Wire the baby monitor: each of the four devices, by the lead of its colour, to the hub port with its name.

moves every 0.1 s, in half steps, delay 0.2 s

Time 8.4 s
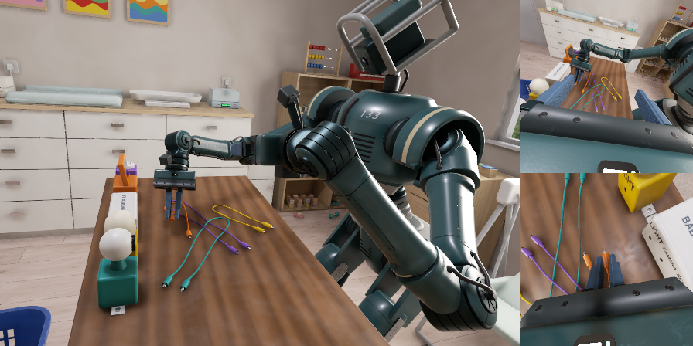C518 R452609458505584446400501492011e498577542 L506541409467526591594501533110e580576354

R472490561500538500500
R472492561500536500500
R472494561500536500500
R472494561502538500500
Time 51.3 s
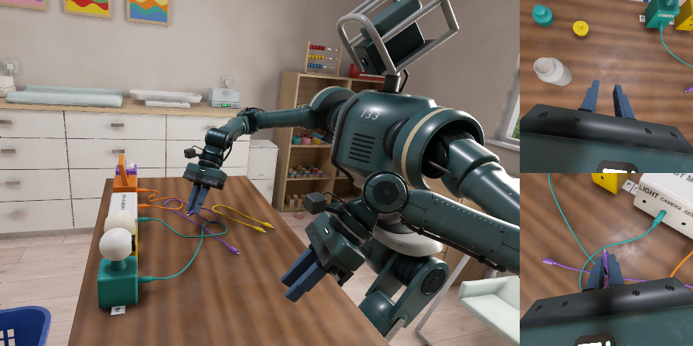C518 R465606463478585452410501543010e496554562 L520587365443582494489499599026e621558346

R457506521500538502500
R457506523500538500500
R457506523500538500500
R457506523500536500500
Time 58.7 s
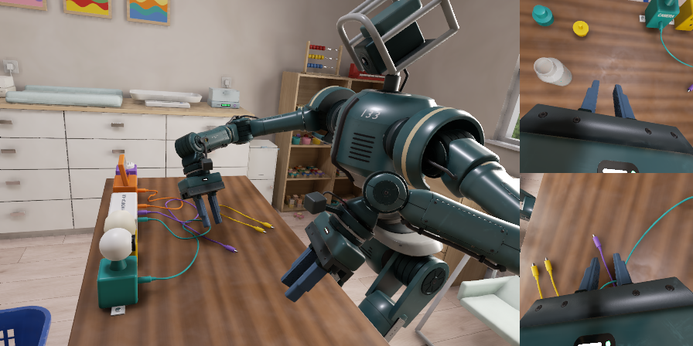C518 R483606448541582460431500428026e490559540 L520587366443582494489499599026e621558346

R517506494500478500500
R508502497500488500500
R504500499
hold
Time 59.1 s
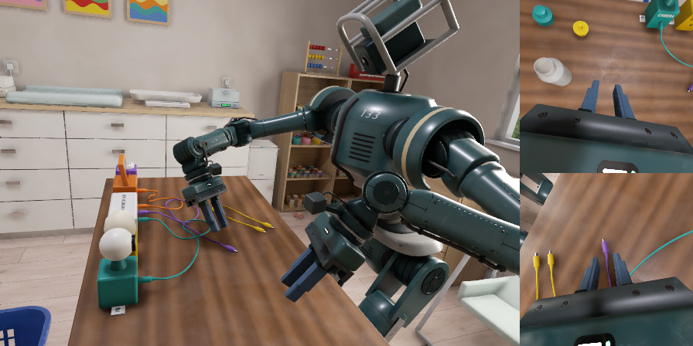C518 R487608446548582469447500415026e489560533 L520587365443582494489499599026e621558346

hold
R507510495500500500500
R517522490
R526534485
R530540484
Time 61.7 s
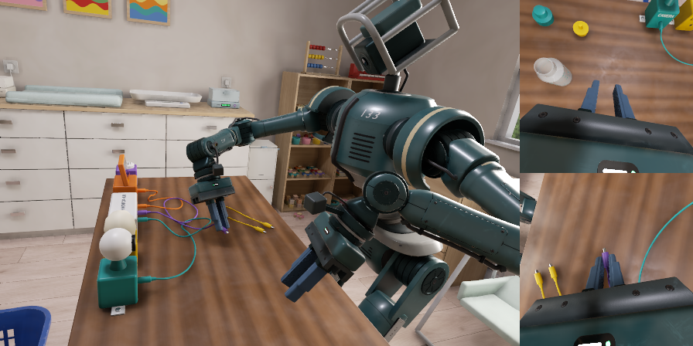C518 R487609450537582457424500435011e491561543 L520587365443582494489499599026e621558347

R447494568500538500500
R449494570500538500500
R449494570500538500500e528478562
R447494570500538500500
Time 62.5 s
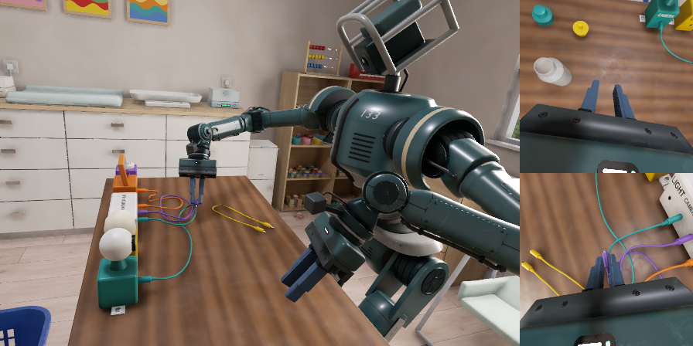C518 R464606481507582444401501489011e502555572 L520587365443582494489499599026e621558347

R446498572500538500500
R448502572502540500500
R449504570502540500500
R449506570500538500500
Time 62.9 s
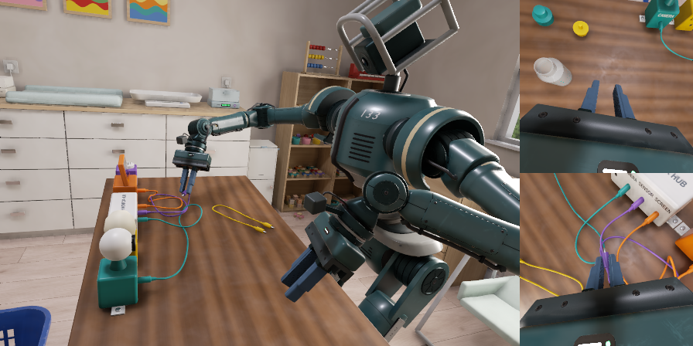C518 R452605497490582444402501518011e509552580 L520587365443582494489499599026e621558346

R448506572500538500500
R448506572500538502500
R448504574500540502500
R448506574500540500500
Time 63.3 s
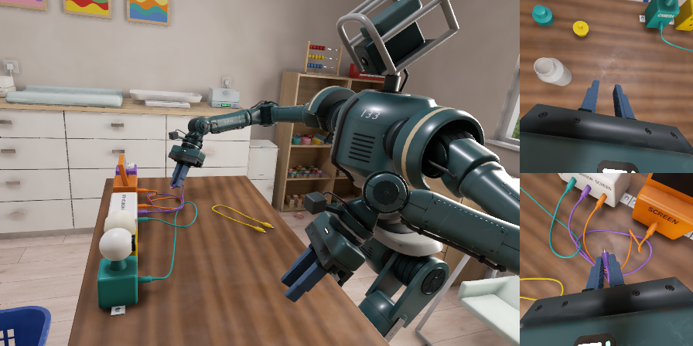C518 R440607512474583450411501546011e513550584 L520587365443582494489499599026e621558346

R448506572500538500500
R450506572502538500500
R450506574502540500500e498492500
R450506572500540500500
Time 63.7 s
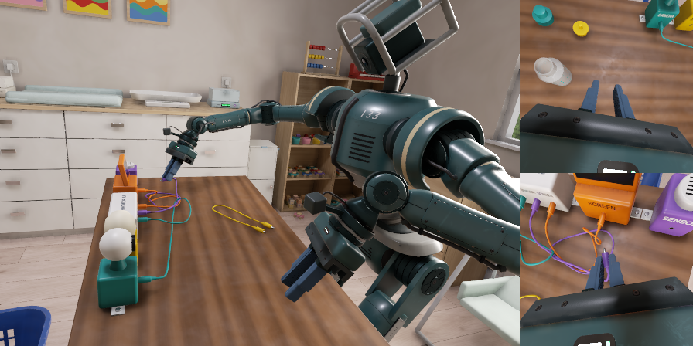C518 R429608528461583460429500570011e515549586 L520587365443582494489499599026e621558346

R449506566500538500500
R451514548502534500500
R454518530502530500500
R466518514500524500500
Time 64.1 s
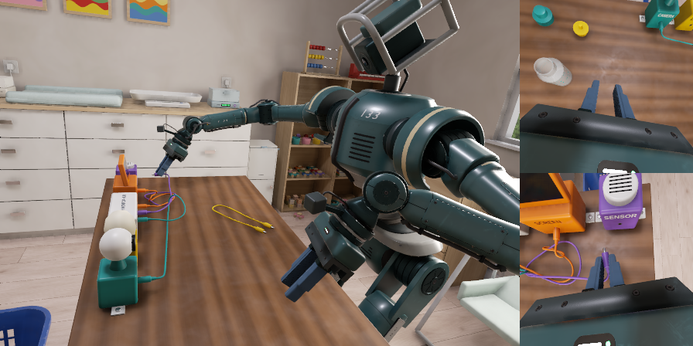C518 R418610543451583473452500588011e514548585 L520587365443582494489499599026e621558346

R477514503500516502500
R488508498
hold
hold
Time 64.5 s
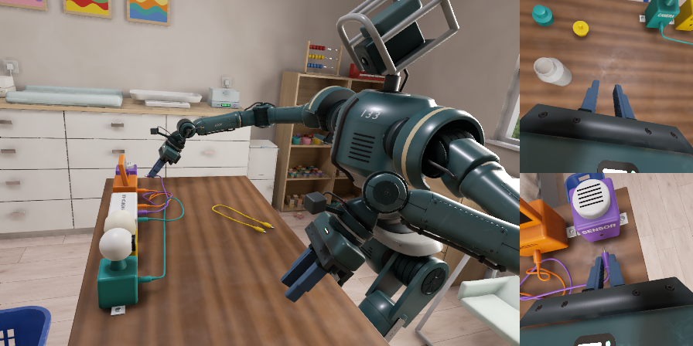C518 R411613546447583481466500594011e509551581 L520587365443582494489499599026e621558346

hold
R494500499
R486500496
R479500491
R475500491
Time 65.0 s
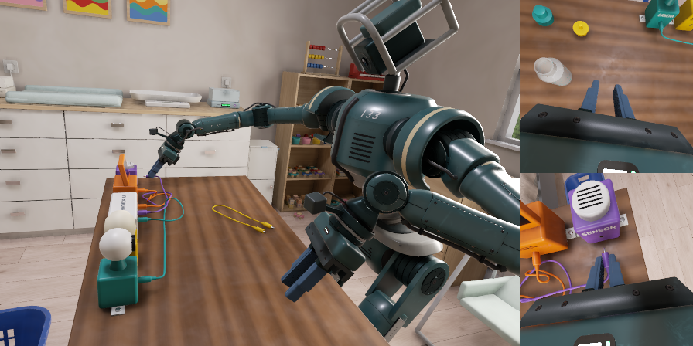C518 R410613545447583481466500594011e509551580 L520587365443582494489499599026e621558346

R475500493
R477498493
R479498493
R477494491
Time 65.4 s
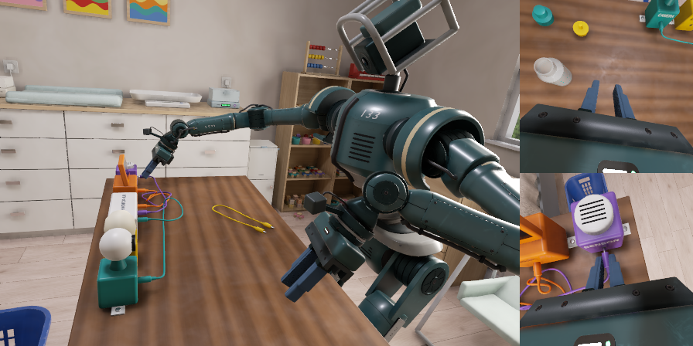C518 R405614544447583481466500594011e505553575 L520587365443582494489499599026e621558346

R475494491
R473494490
R475496493
hold
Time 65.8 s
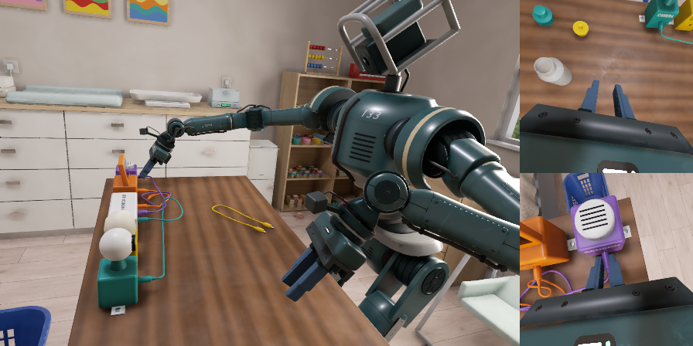C518 R403614543449584482466500594011e502553572 L520587366442582494489499599026e621558346

hold
hold
R488496496
R494498499
R498498500
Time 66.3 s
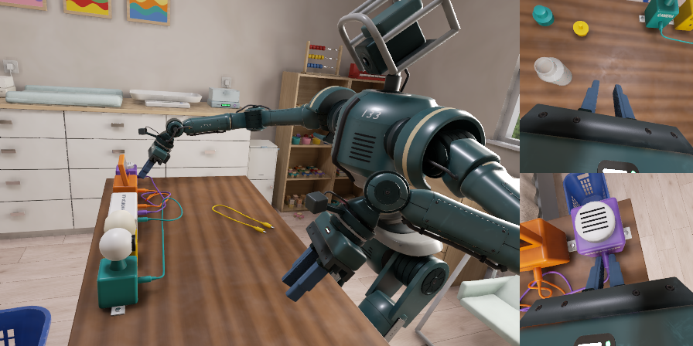C518 R403614543450585482466500594011e502553571 L520587366442582494489499599026e621558346

R502500500
hold
R502500500500500500500
hold
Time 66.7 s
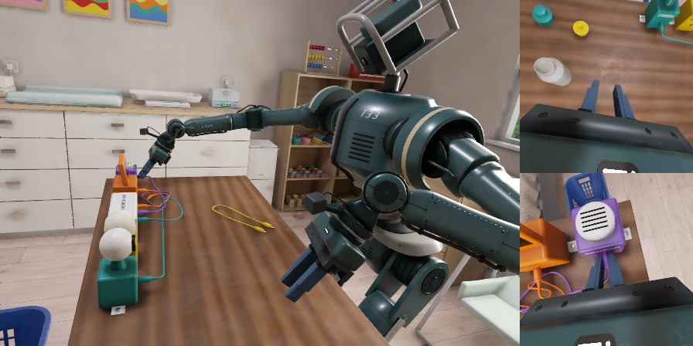C518 R403614543447583481466499594011e503553573 L520587365443582494489499599026e621558347

hold
R502500500500500498515
hold
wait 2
R504494501500498500500
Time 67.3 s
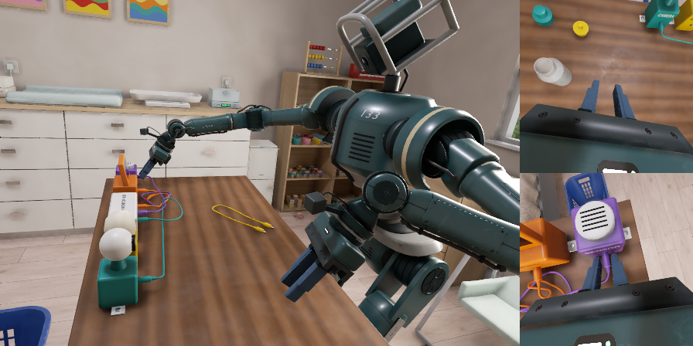C518 R403614543448583482466499594023e503553573 L520587365443582494489499599026e621558346

R510486503500494500500
R518474502500488502500
R531464498500480502500
R544464490500474500500
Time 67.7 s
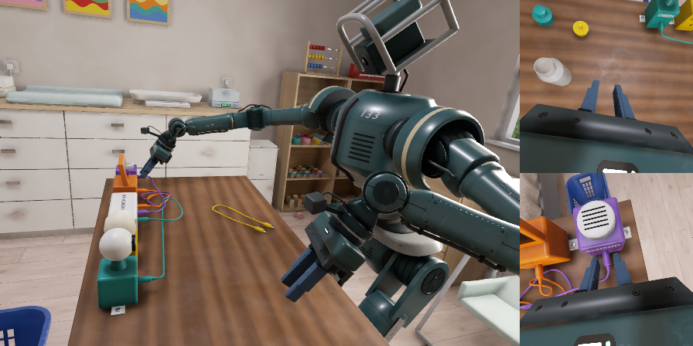C518 R404612543448583481464499593026e504552574 L520587365443582494489499599026e621558346

R554474473500468500500
R560484459500464500500
R563490454500462498500
R563494450500462498500
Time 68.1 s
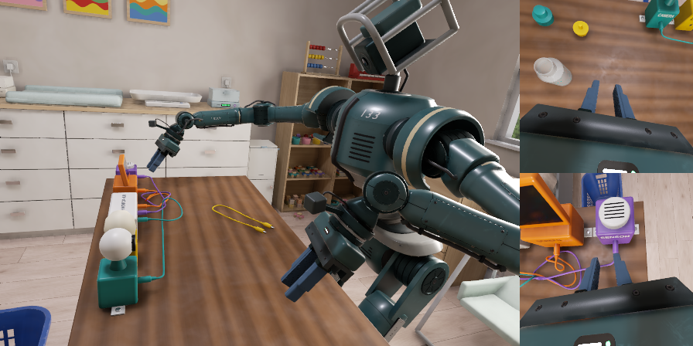C518 R413605540452583471447499585026e510549582 L520587366443582494489499599026e621558346

R565496450500462500500
R565496450500462500500
R565494450500462500500
R567496450500462498500
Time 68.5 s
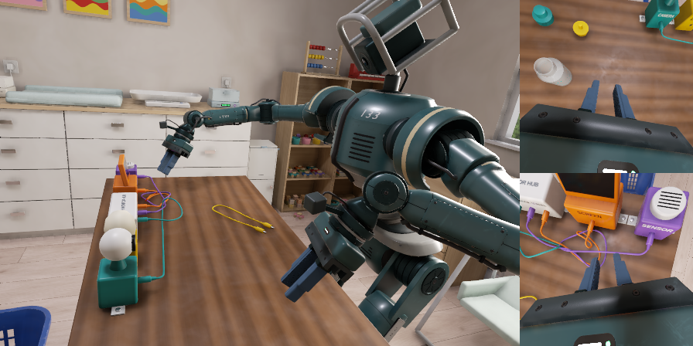C518 R427603530462583459425499567026e515548586 L520587365443582494489499599026e621558346

R567496452500462498500
R565494452502462500500
R567494452500462500500
R567496452500462498500
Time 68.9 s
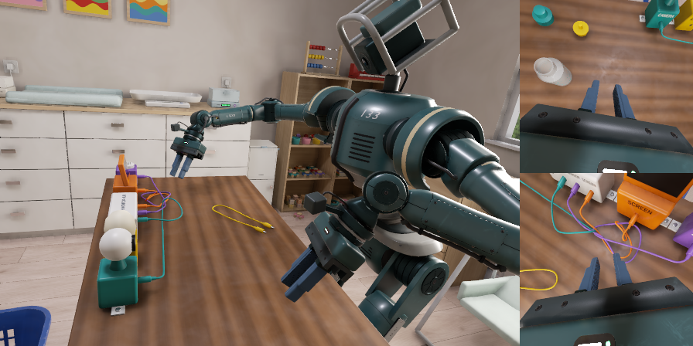C518 R442602519476583450410499543026e517547588 L520587365443582494489499599026e621558346

R564500454500462498500e494494497
R563502454500462500500e493498495
R560504457500464500500
R562508460500462498500
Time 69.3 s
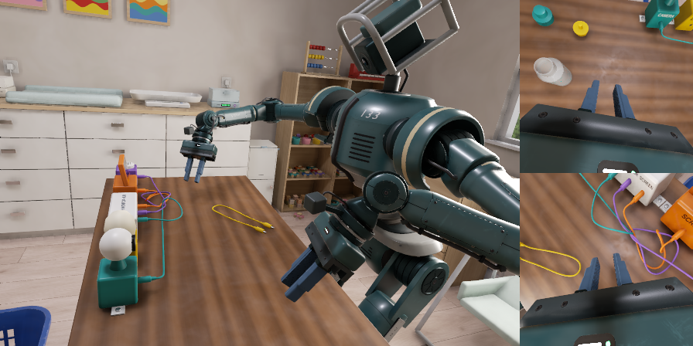C518 R457601509491583445401500515026e517546588 L520587366443582494489499599026e621558346

R560508459500462500500
R560508459500462500500
R559510461502462500500
R558510461502462500500
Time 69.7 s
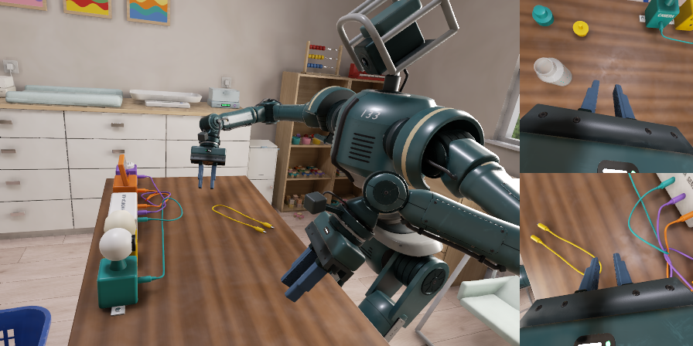C518 R470602499507583445401499486026e515548586 L520587365443582494489499599026e621558346

R558508461500464498500
R559508461500464498500
R559508461500462500500
R559508461500462500500
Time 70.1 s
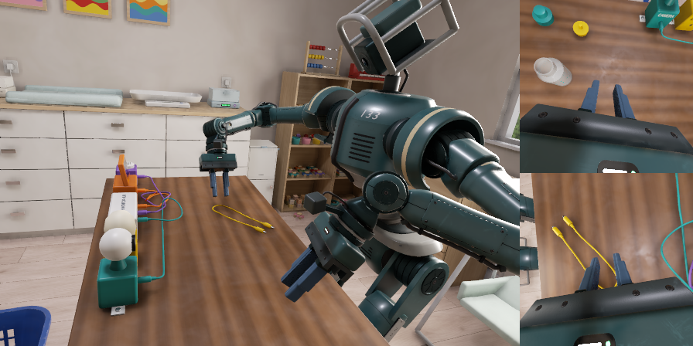C518 R484604491522583449409500459026e511551582 L520587365443582494489499599026e621558346

R557508463502464500500
R555508465502464500500
R553508465500466500500
R544506471500472498500
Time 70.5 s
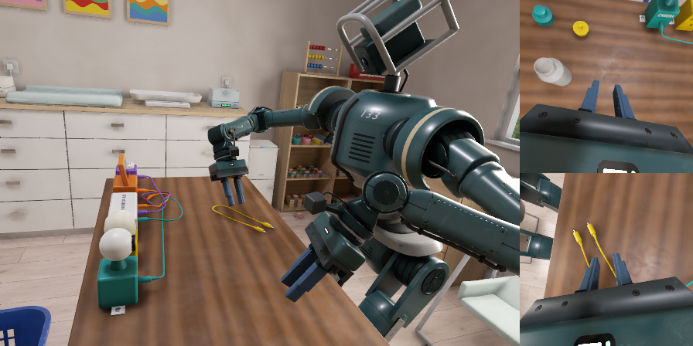C518 R497606482536583458424500435026e505555575 L520587365443582494489499599026e621558346

R531504480500480498500e483504474
R518502488500488500500
hold
hold
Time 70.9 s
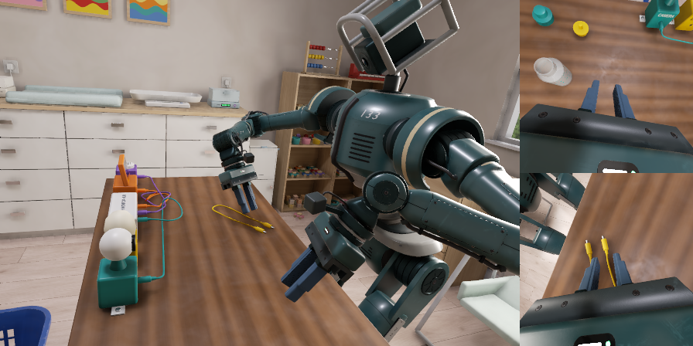C518 R507607476544583467440500420026e500558567 L520587365443582494489499599026e621558346

hold
R507510495
R516522488
R524534483500502500500
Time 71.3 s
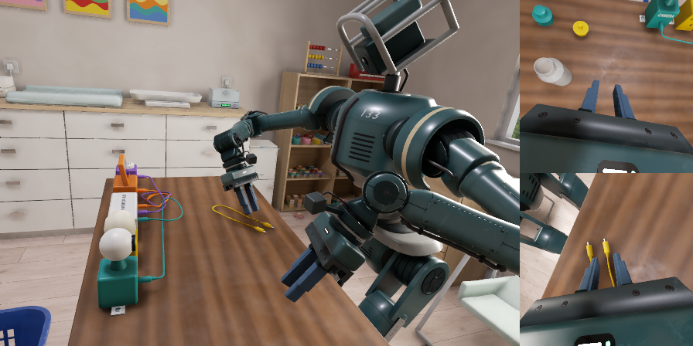C518 R507607476545583468442500419026e500558567 L520587365443582494489499599026e621558347

R527542481
R520540484500502500500
R511532489
R504520497
